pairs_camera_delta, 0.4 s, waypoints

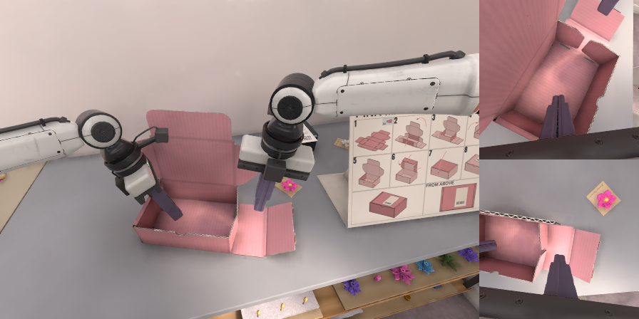R 45 100 498, -14 74 66, 98 18 0, 0. L -157 132 541, 34 72 61, 48 42 -77, 0. Base. Camera 501, 0 -76 -65

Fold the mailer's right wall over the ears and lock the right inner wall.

R: position x=+50 y=+14 z=-1 rotation rx=+1.1 ry=-6.1 rz=+7.1 | L: position x=+25 y=+14 z=-1 rotation rx=+10.7 ry=+27.4 rz=+7.8 grip=+5 | base forward=+0 left=+0 turn_left=+0.0
